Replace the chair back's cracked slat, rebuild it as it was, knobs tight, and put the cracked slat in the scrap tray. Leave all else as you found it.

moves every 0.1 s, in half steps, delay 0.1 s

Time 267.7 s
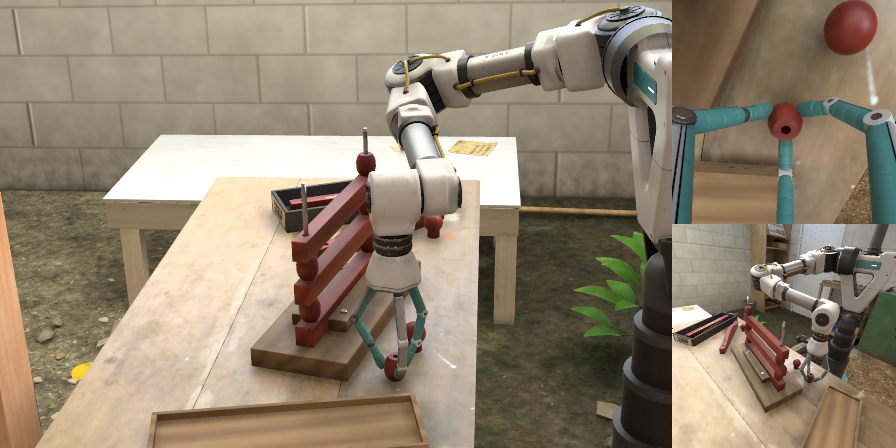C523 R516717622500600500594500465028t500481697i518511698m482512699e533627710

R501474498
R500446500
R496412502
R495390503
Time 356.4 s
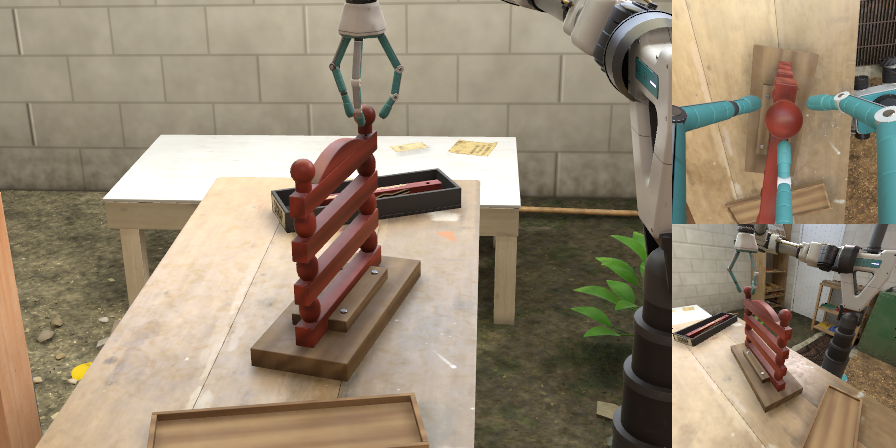C523 R508639709500600500580499441054t500467699i529517700m471517699e583587756

R503496497500368500500e506502502
R501498498500374500500t500503500i497499500m502499500
R501498498500410500500t500508500i493496500m506496500
R503498497500452500500t500512500i489494500m510494500
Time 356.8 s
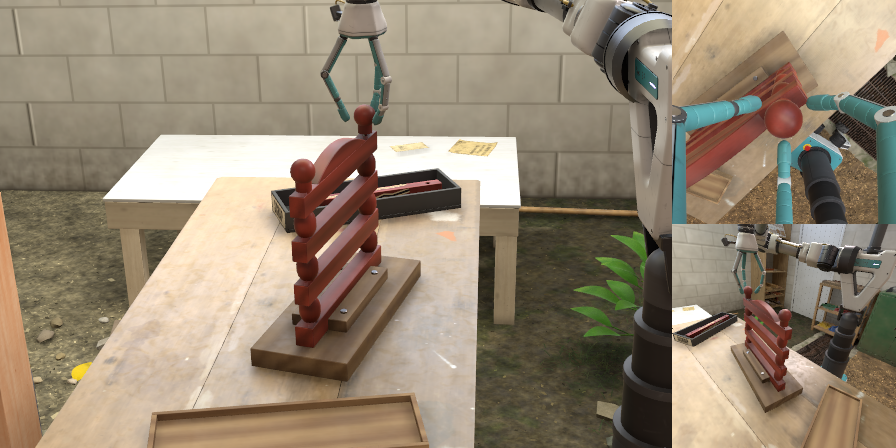C523 R508639709500600500599500516053t500467699i528516700m472517699e583587756

Rt500512500i490494500m510494500
Rt500505500i496497500m509495500
Rt500507498i492495497m507496498
Rt500521492i473484488m525485489
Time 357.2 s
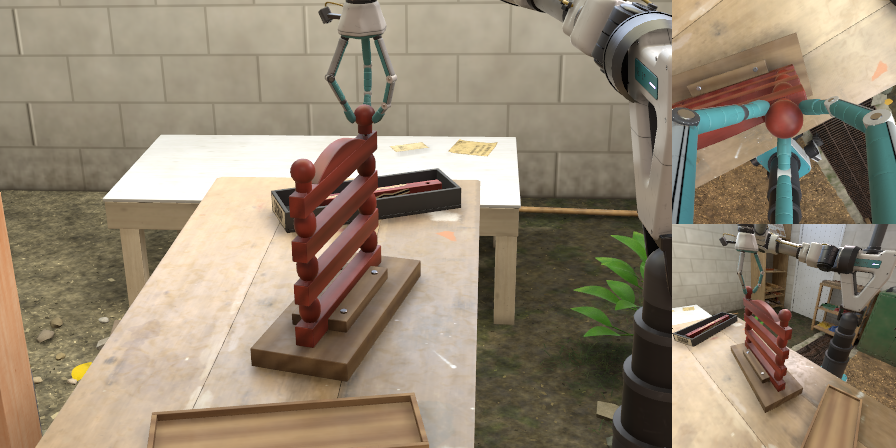C523 R508639709500600500593500537034t500477700i520512700m480512700e583587756

Rt500529488i463479482m534480483
R503496497500508500500i465479483
R503496497500546500500m533481485
R503496497502588501500t500527490
